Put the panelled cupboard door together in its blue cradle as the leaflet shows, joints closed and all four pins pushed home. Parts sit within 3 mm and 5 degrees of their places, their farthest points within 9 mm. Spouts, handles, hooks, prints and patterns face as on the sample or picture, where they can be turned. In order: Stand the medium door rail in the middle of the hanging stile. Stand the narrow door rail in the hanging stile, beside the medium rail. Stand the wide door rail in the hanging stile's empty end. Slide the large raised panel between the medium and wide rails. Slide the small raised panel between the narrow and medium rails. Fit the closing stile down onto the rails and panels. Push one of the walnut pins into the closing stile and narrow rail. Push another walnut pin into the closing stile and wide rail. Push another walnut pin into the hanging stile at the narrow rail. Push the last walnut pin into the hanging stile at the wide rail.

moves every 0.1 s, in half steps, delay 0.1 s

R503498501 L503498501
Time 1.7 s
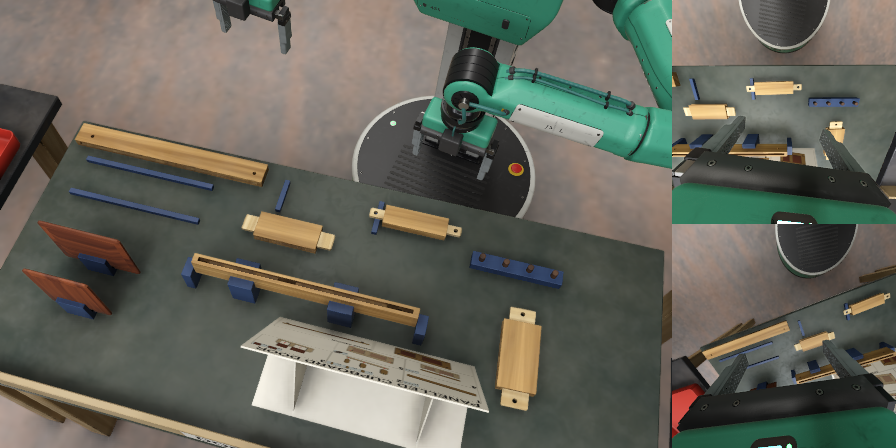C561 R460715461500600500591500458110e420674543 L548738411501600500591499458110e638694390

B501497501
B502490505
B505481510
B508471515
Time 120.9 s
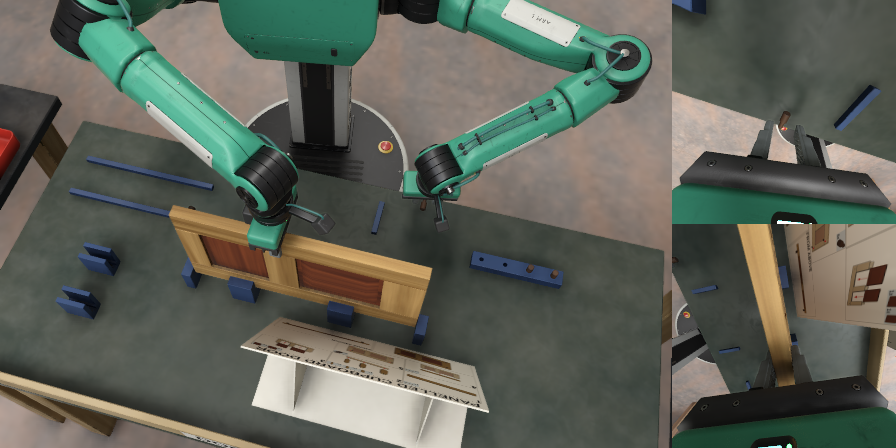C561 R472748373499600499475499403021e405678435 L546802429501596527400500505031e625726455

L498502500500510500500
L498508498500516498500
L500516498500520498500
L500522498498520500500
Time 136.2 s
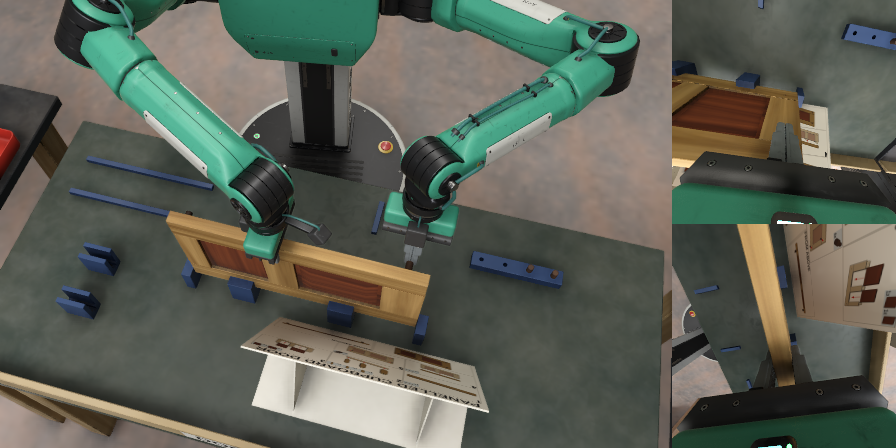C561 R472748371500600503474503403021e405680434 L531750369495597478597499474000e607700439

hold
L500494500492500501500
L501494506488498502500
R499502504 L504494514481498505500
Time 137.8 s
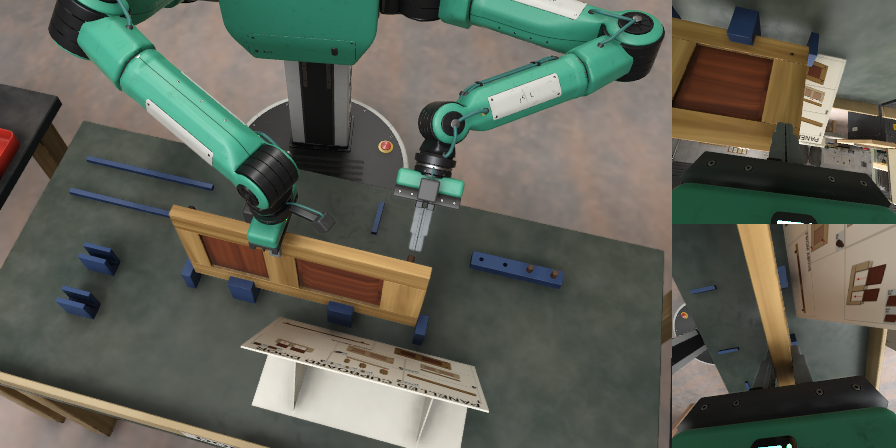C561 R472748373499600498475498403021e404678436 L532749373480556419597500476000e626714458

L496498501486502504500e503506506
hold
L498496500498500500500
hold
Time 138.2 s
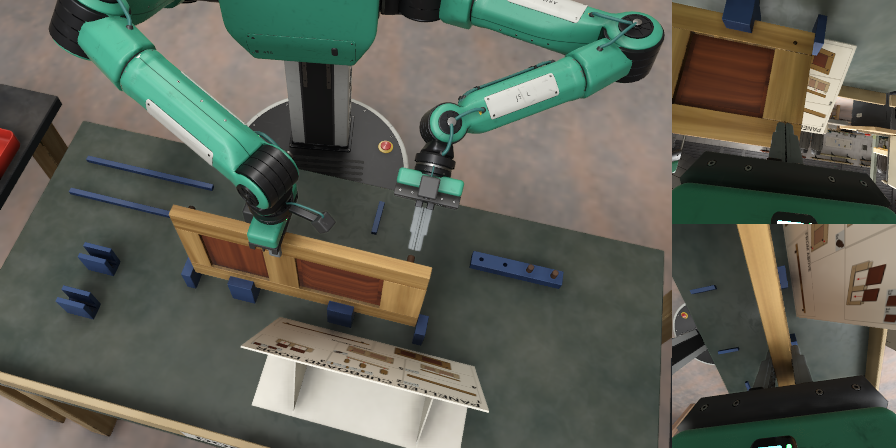C561 R472748373499600498475498403021e404678436 L532749373478545414597500475000e628717460

hold
L498498502500500500530
hold
hold
hold
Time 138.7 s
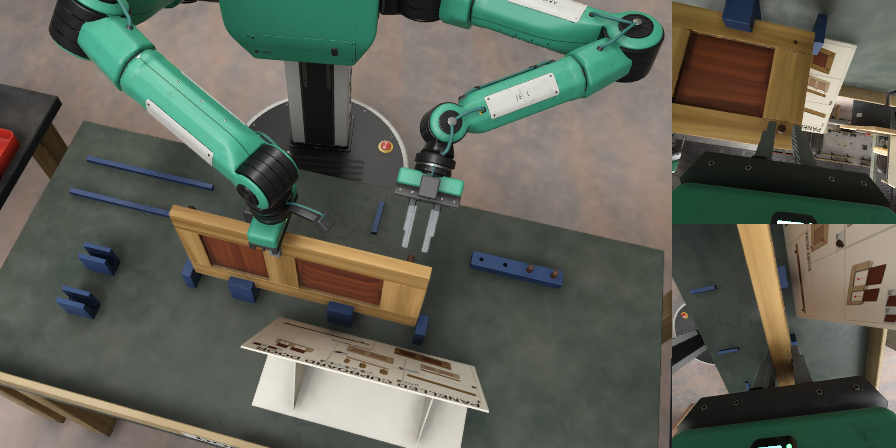C561 R472748373499600498475498403021e404678436 L532749373478545414597500475030e628717460

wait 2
L498498498496500501500
L495500493494500501500
L494500489488498502500
L492500485484498504500
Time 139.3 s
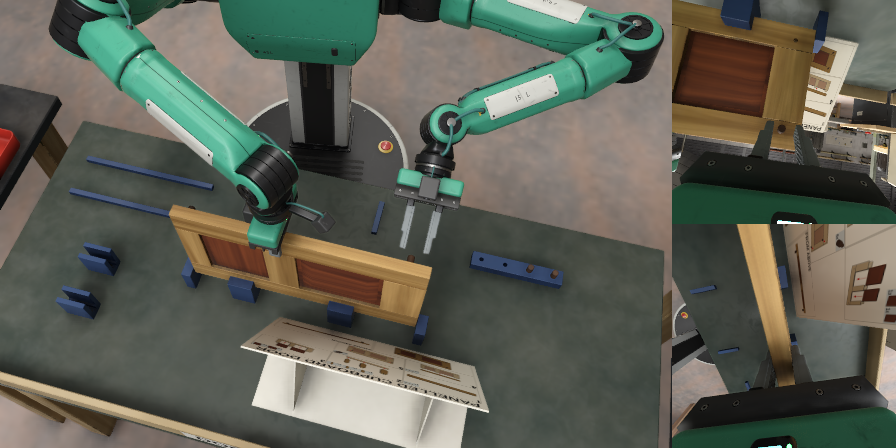C561 R472748373499600498475498403021e404678436 L532749372478543413597500475030e628717460

L491502483482500505500
L491500483482500505500
L492500489486500504500
L493500493492500503500
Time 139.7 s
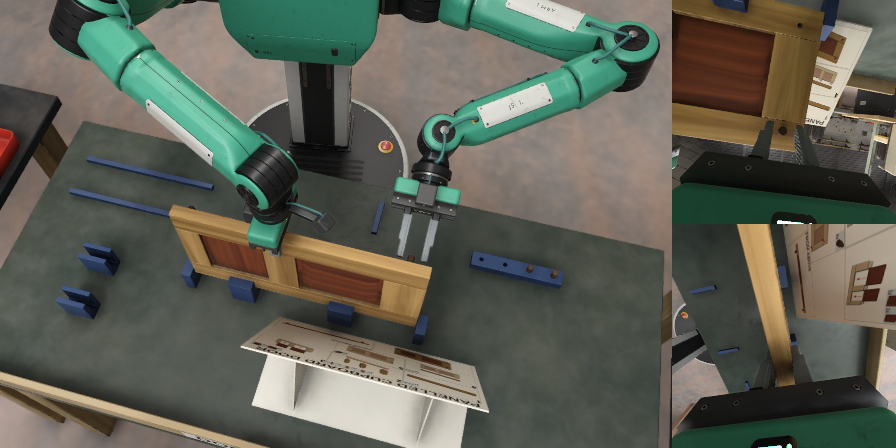C561 R472748373499600498475498403021e404678436 L531749368477532408597500476030e627721458

L495498497496500501500
L498498500
hold
hold
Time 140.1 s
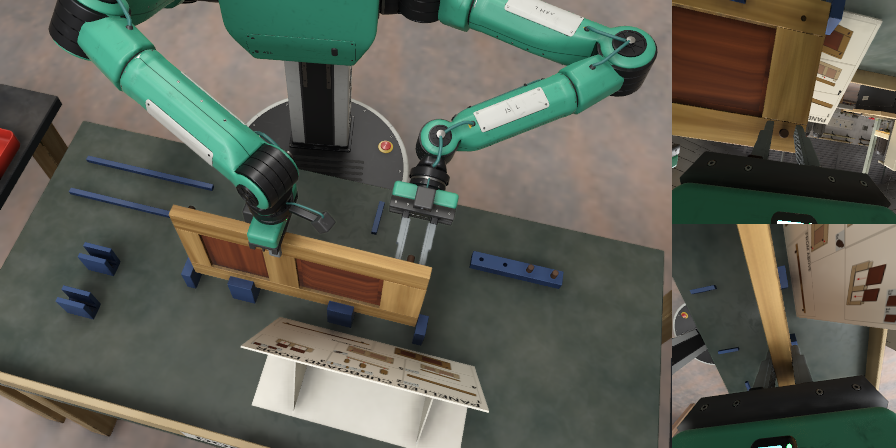C561 R472748373499600498475498403021e404678436 L530750367477528407597500476030e626722457

L498498502500500500470
hold
hold
hold
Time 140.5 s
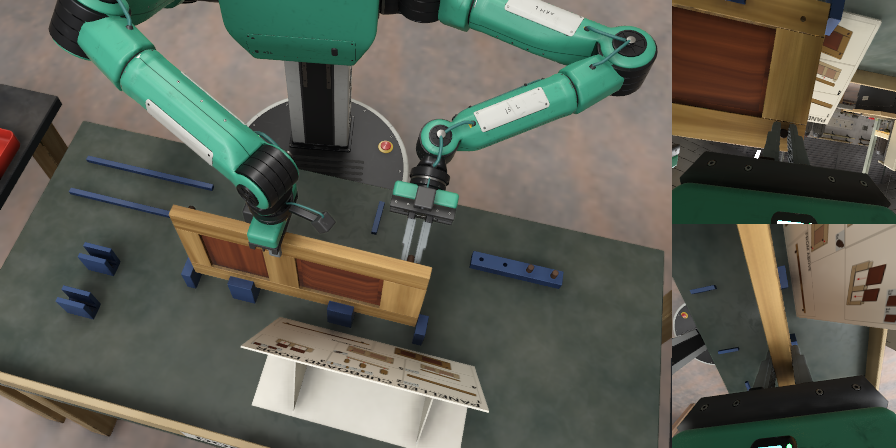C561 R472748373499600498475498403021e404678436 L530750367477528407597500476011e626722457

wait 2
L498496500504500499500
L498496502508500499500
L498494502514502496500
L499494504518502495500
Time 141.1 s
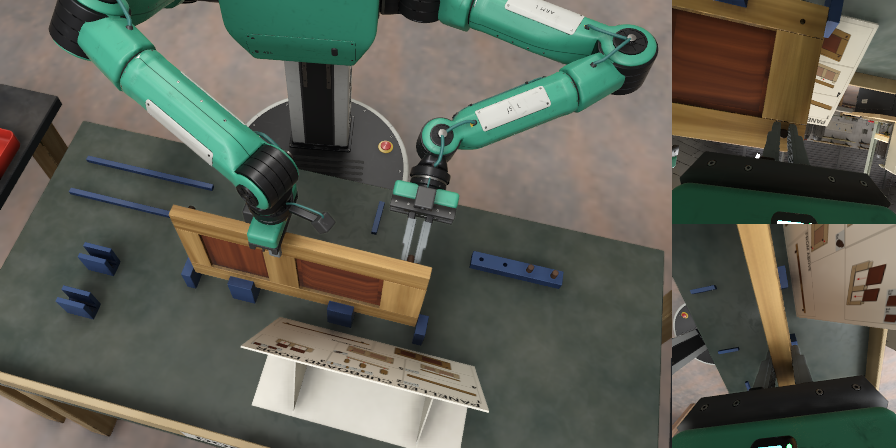C561 R472748373499600498475498403021e404678436 L530749367477532408597500476011e626721457

L499492504521500495500
L499490504519500495500
L498492502514502496500
L498492502508502497500e493480497
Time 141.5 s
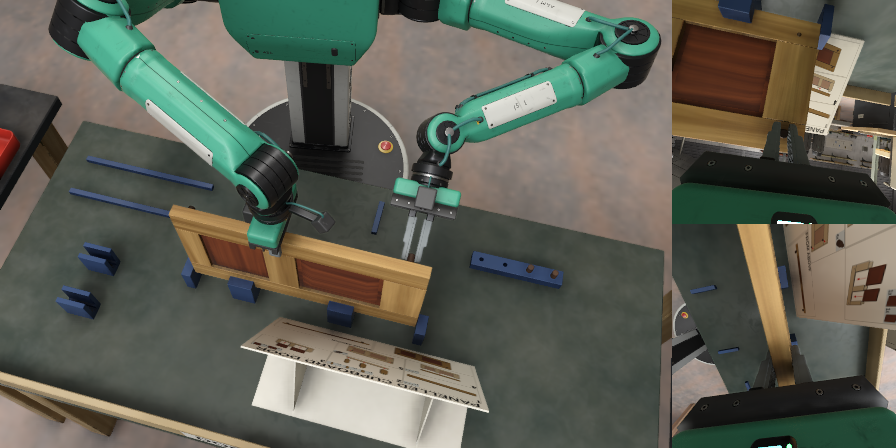C561 R472748373499600498475498403021e404678436 L530749368478547415597501475011e625716456

L498494502504500497500e500490498
L498494502e500498498
hold
hold
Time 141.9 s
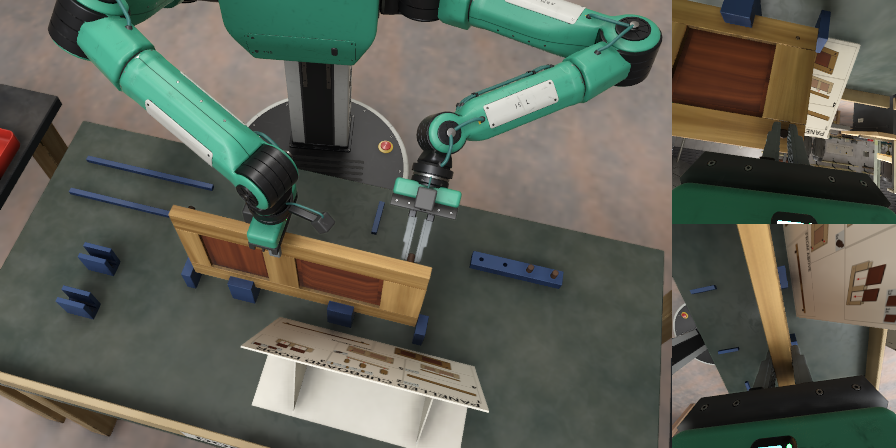C561 R472748373499600498475498403021e404678436 L530749368478550416597500474011e625714456

L497496494
L494496487
L493496483
L493498481496498501500
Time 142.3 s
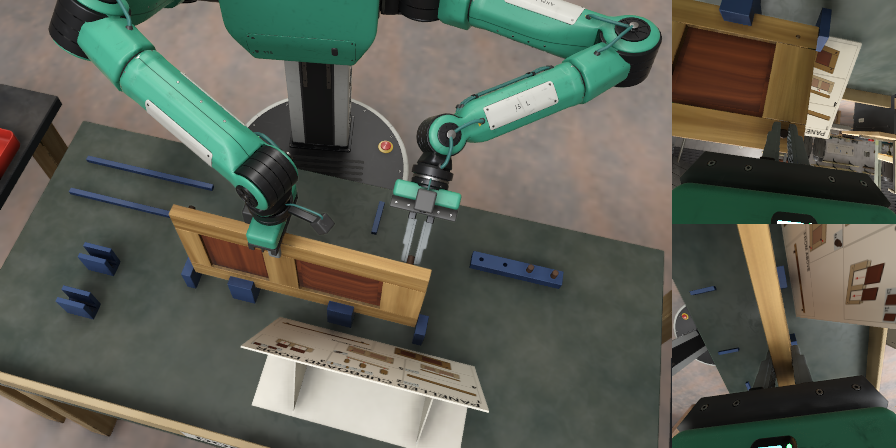C561 R472748373499600498474498404021e404678436 L530748367478550417597500474011e624714455

hold
L495498482
hold
hold
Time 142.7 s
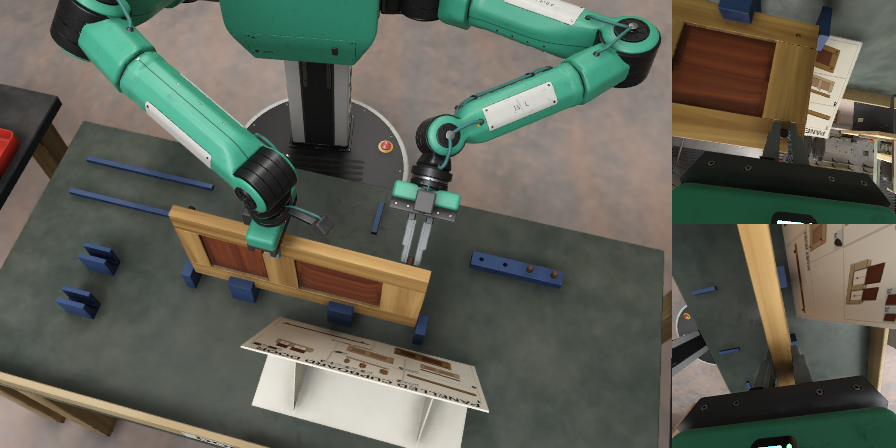C561 R472748373499600499474499404021e404678435 L530748366478550416597500475011e624714455

L497498492498500500500
L500496500
L501496504
L501496506
hold
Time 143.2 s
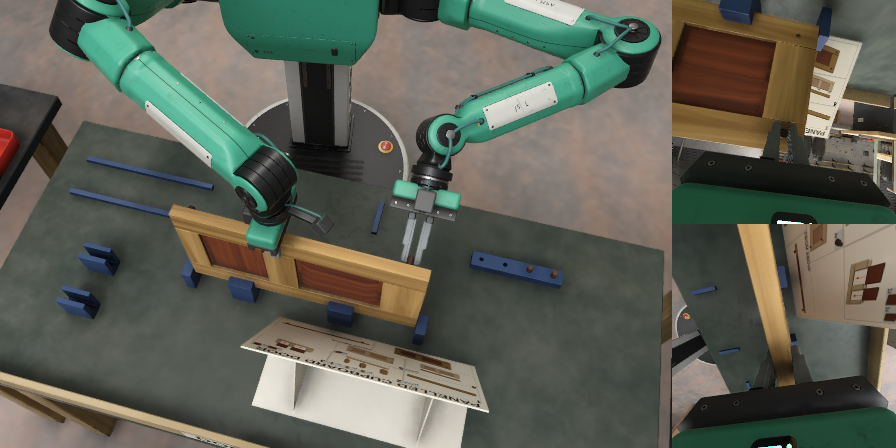C561 R472748373499600499474499404021e404678436 L530749367478550416597500475011e624715455

R499508504 L499496504
hold
hold
L498496502500500500510
hold
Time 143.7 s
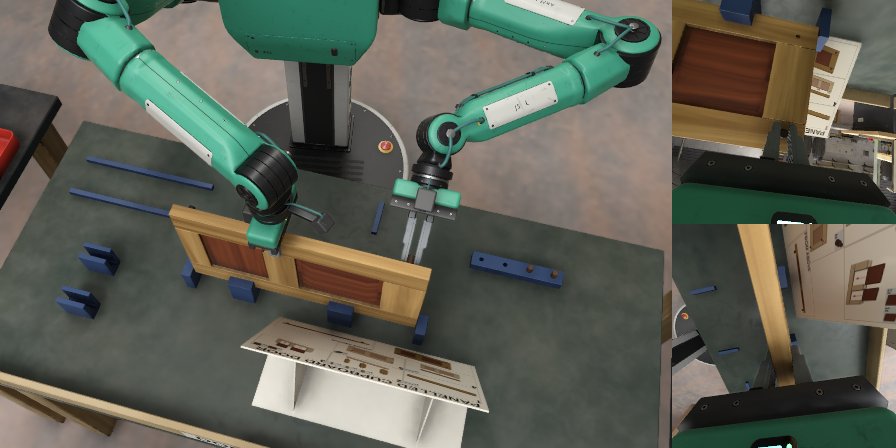C561 R472748373499600498474498403021e404678436 L530748367478550416597500475011e625715456

hold
hold
hold
hold
L499498504
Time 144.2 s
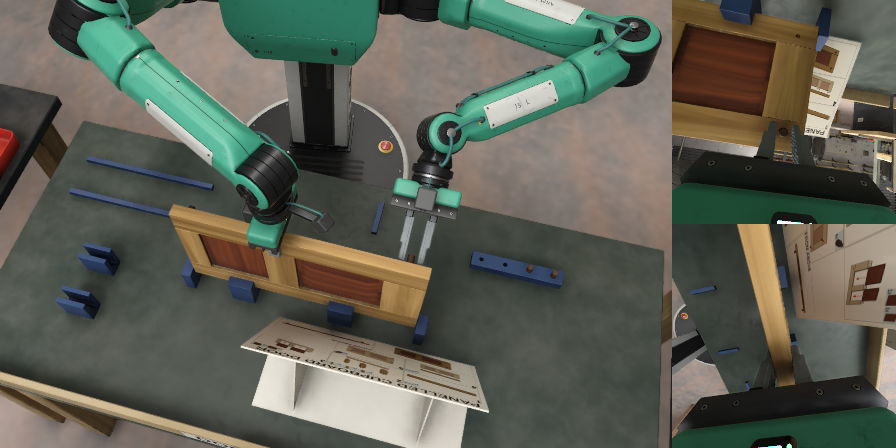C561 R472748373499600498474498403021e404678436 L530748367478550416597500475021e625715456

L502498512
L503498522
L504500526
L503500522
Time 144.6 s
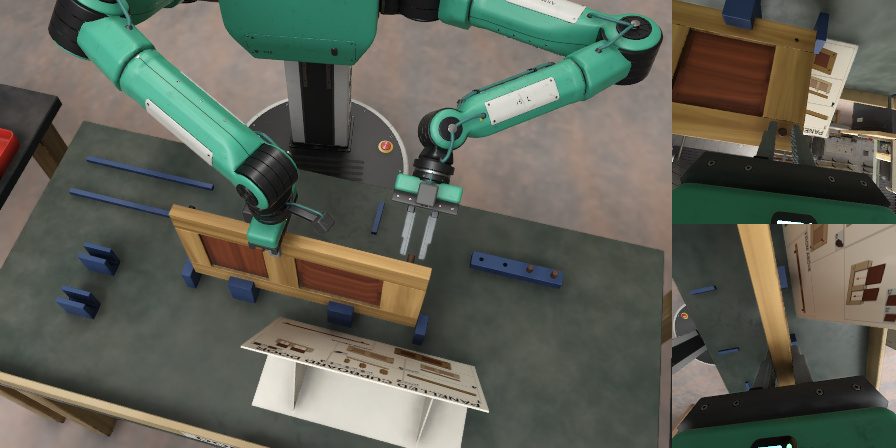C561 R472748373499600498474498403021e404678436 L531748370478550416597500475021e626715457

L502498514
hold
hold
hold
L498498500500500500479
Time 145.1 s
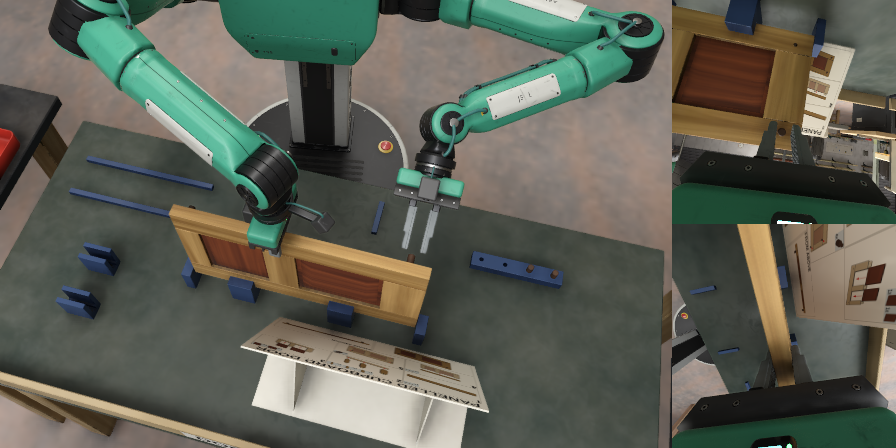C561 R472748373499600498474498403021e404678436 L532748372478550416597500475021e627716459

hold
hold
hold
L496500499498500500500e497494496
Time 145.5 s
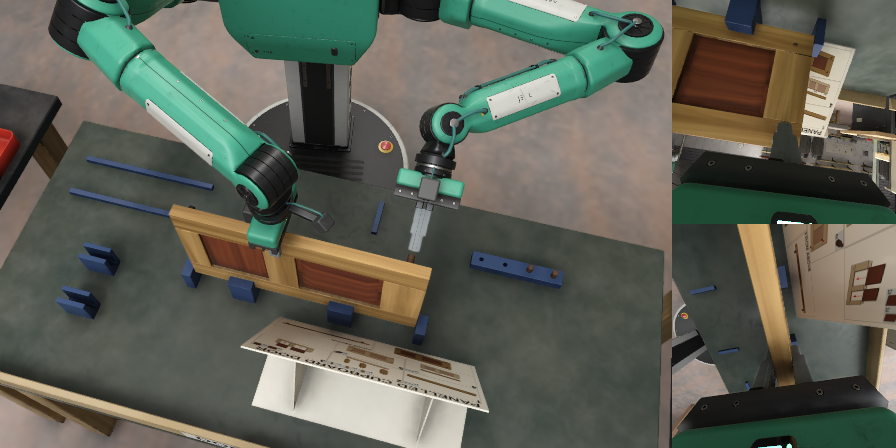C561 R472748373499600498474498403021e404678436 L532748372478550416597500475000e627716459

L495504495496500501500
L494504489496500501500
L494502485
L493498483498500500500
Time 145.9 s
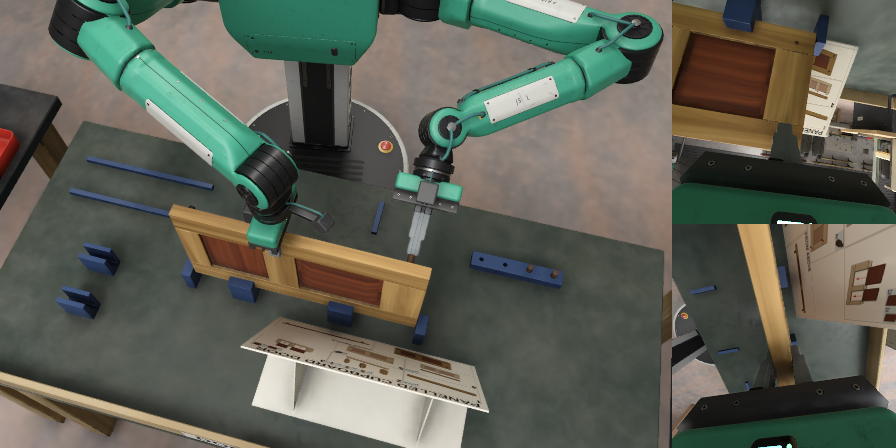C561 R472748373499600498474498403021e404678436 L531749371478548415597500475000e626715458

L493498481
L492498475
L491500469498500498500
L491500465
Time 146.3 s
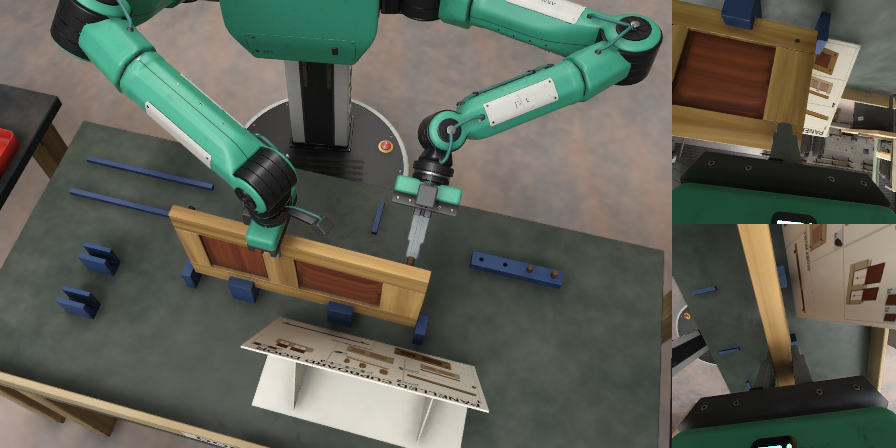C561 R472748373499600500474500404021e404679435 L531749369477548415597500474000e626715457

L490500463496500501500
L490494463
hold
hold
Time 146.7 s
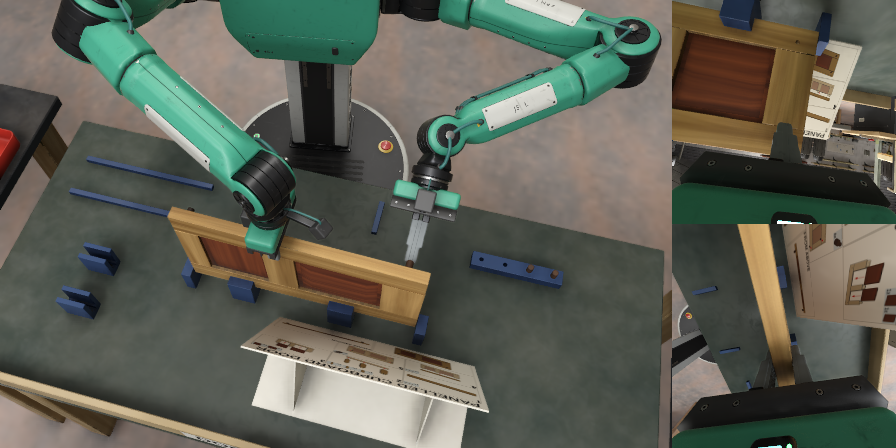C561 R472748372500600501474501404021e405679435 L530751368477549416597500474000e625716456

hold
hold
L493488467
L493486467
L493484465
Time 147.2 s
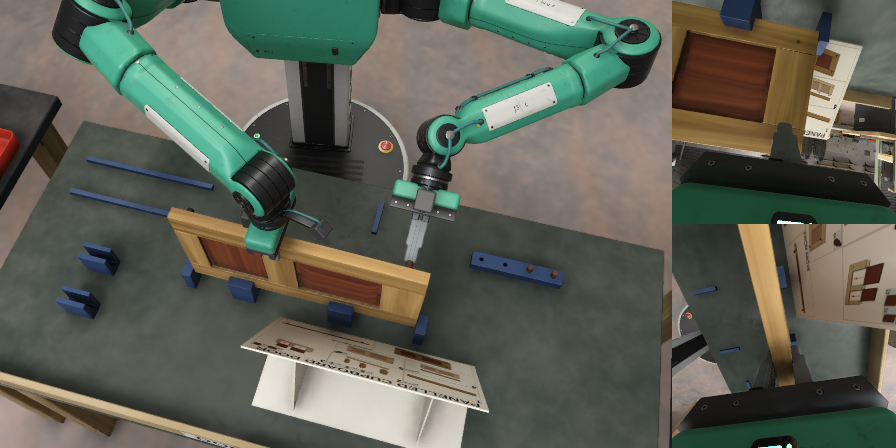C561 R472748372500600501474501404021e405679435 L530750368477549416597500474000e625715455

hold
hold
R502508514496498501500
hold
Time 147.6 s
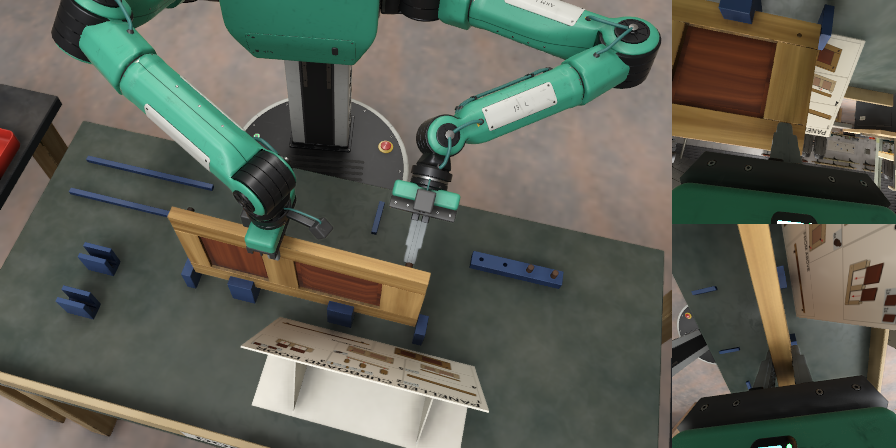C561 R472748372500600500474500404021e405679435 L530749367477548415597500474000e624715455

hold
L493500467
L492500459
L491500457
L493498455
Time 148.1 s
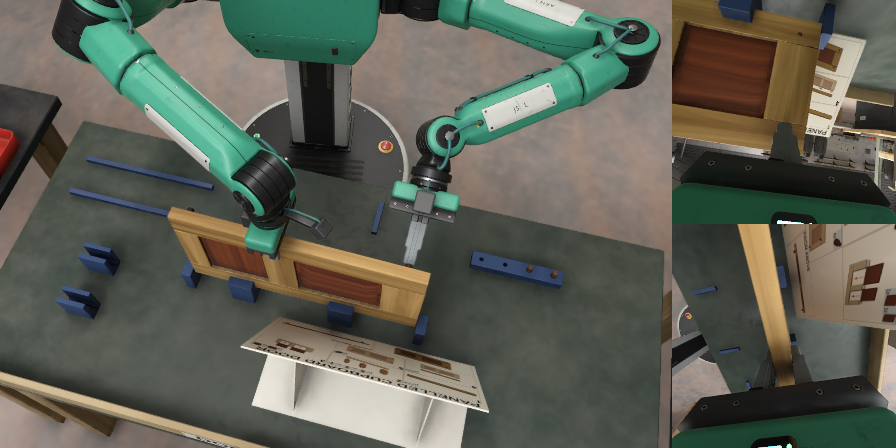C561 R472748372500600501474501404021e405680434 L529749366477548415596500474000e624715455

hold
L492500459
L494500471
L495500482
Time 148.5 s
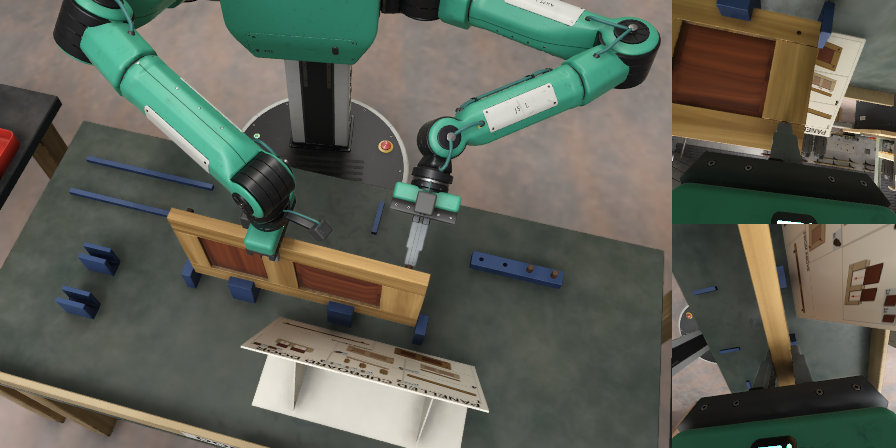C561 R472748371500600501474501404021e405680434 L530749366477548415597500474000e624715455

L497500490e495498495
L497500496
L497498494
L497498492500500500500
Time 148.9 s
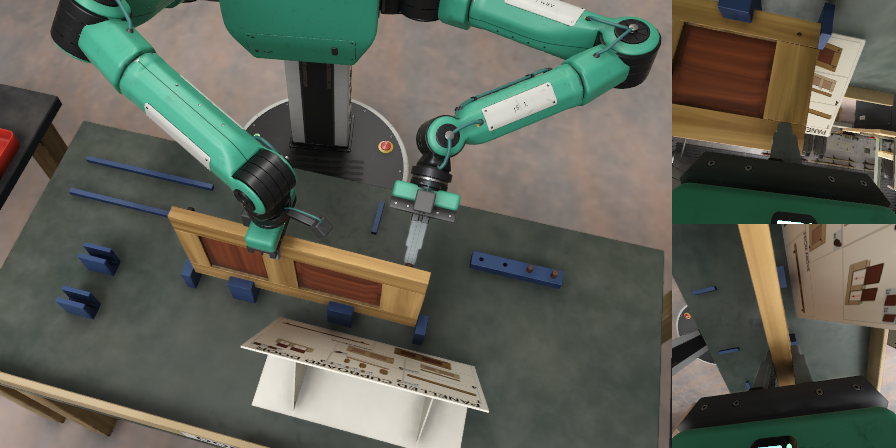C561 R472748372499600500474499403021e404679435 L530749367477547415597500474000e624715455

hold
hold
L500500498500500500531
L507502505502500500500
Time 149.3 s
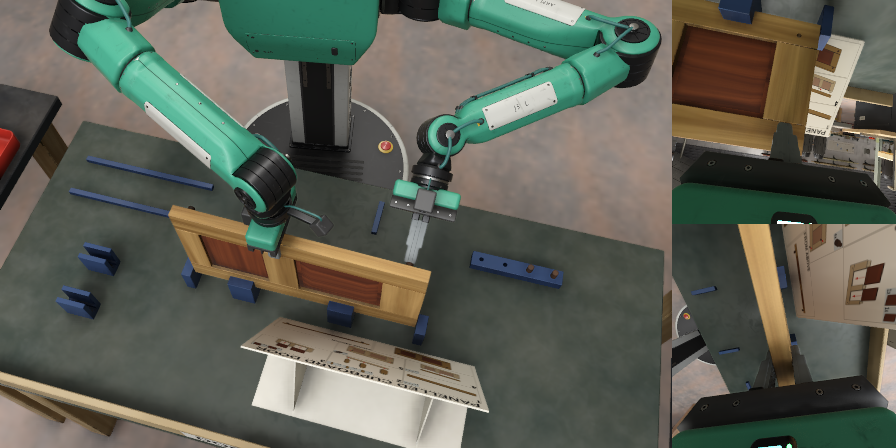C561 R472748373499600499474499403021e404678435 L530749367477548415597500474000e625715456

L517510518510498502500
R499508504 L529518532519498503500
R499512504 L542524534525498504500
R499516504 L549530529531498505500
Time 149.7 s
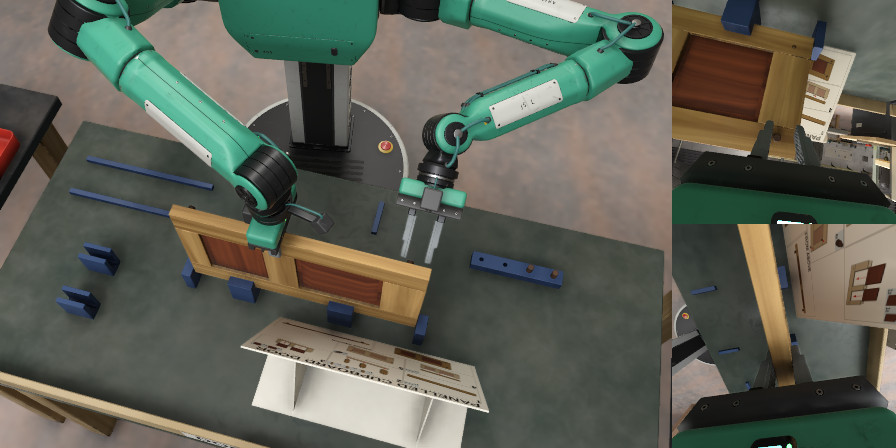C561 R472748373499600498474498403021e404678436 L534751370477554419597503475031e627716460

R499522504 L552534521535498507500
R498528502 L551538517537496506500
L551538515539494504500
L548538513539494502500
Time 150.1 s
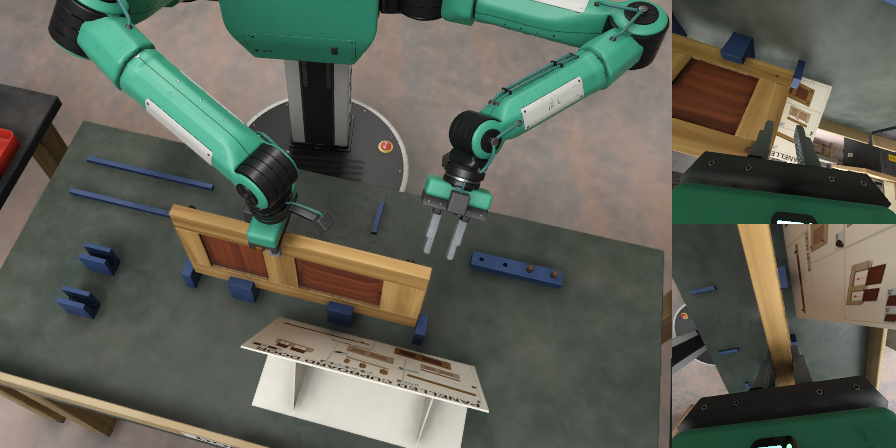C561 R472748373499600498475498403021e404678435 L545759375476571433597514479031e632717468

R498522502 L548536513537494503500e503494510
R498516502 L550536513537494503500e503496508
L550534513539494502500
R501514504 L549536515538492500500
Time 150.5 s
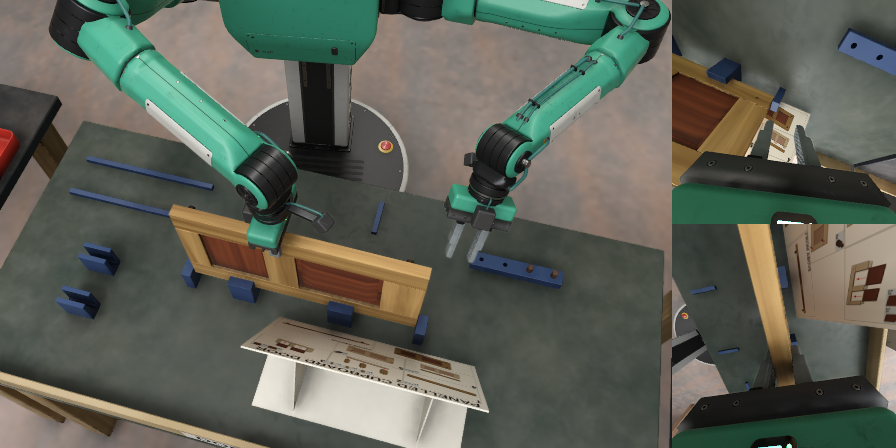C561 R472748373499600498475498403021e404678435 L556767378476586454597521488031e633717470

L549532515536492499500
L551532517536492499500
L551532517538492498500
L551532517538490496500
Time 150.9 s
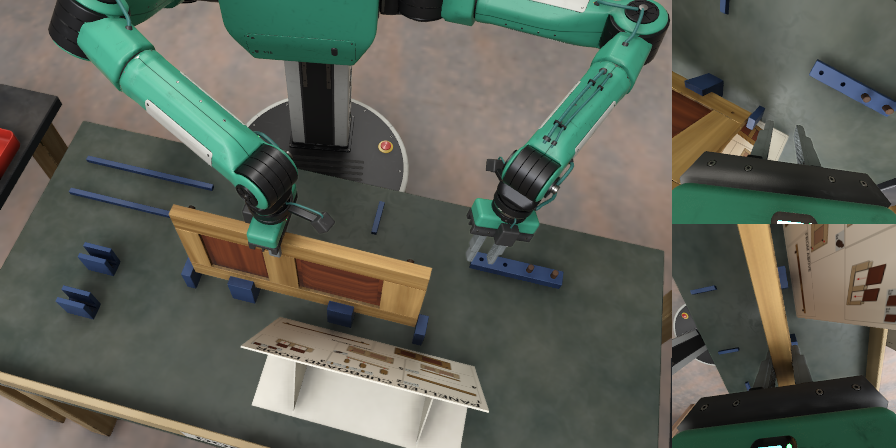C561 R472748373499600498475498403021e404678436 L566774381478595478597523499031e632718469

L549530517536490495500
L549530517536492495500
L551532517536492495500e483492468
L551532517537490492500e483494470
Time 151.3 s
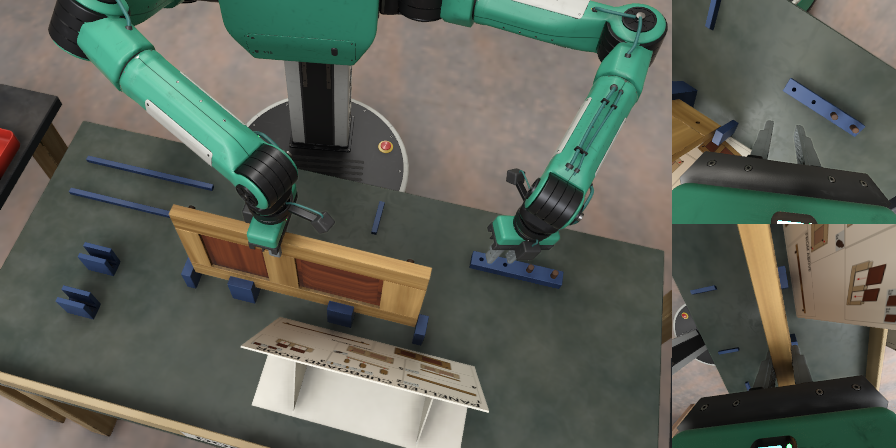C561 R472748373499600498475498403021e404678436 L577781385481598503598519511031e631718465

L551530517535490491500e480498465
L551534517535492491500e480508465
L549536515533492491500e478508463
L545538514531494489500
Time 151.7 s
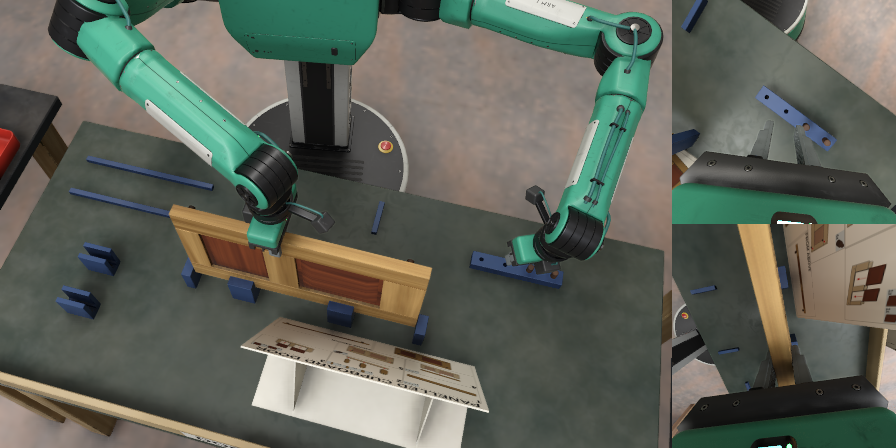C561 R472748373499600498475498403021e404678435 L589788388485595527597509522031e627718459

L534538511523496490500
L524538509517496493500
L513536506
L504532501504500497500
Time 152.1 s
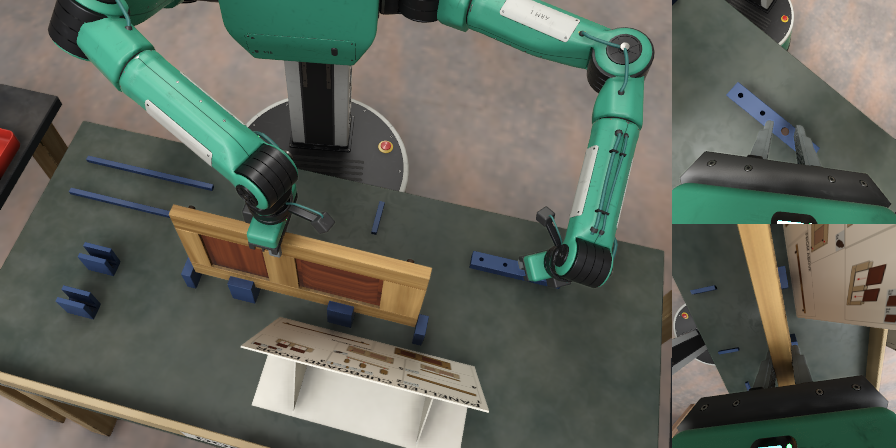C561 R472748373499600498475498403021e404678436 L596796390489589544596499526031e623720453

L500522502
L498514500
hold
L500500500
